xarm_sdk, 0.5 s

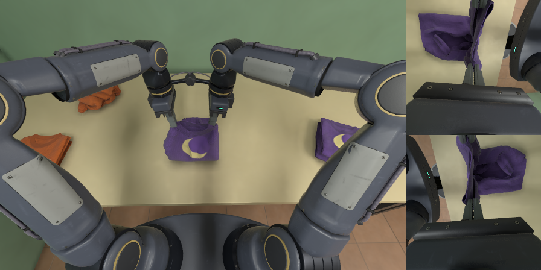R 427 -31 220, -11 14 -98, 99 0 -12, 2. L 426 97 219, -12 -14 -98, -99 0 12, 3. Base. Head 0 54. Camera 46 0 680, 58 0 -81, 0 -100 0
right.set_servo_cartesian([426.6, -31.0, 219.7, -173.3, -7.9, 89.0])
right.set_gripper_position(13)
left.set_servo_cartesian([426.1, 97.1, 219.2, 173.1, -8.0, -89.2])
left.set_gripper_position(21)
base.move(0.0, 0.0, 0.0)
head.move(-0.1, 54.3)

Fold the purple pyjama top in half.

right.set_servo_cartesian([487.1, -30.7, 211.6, -169.8, -7.8, 88.6])
right.set_gripper_position(0)
left.set_servo_cartesian([486.2, 96.6, 211.1, 169.8, -7.9, -88.8])
left.set_gripper_position(0)
base.move(0.0, -0.1, 0.0)
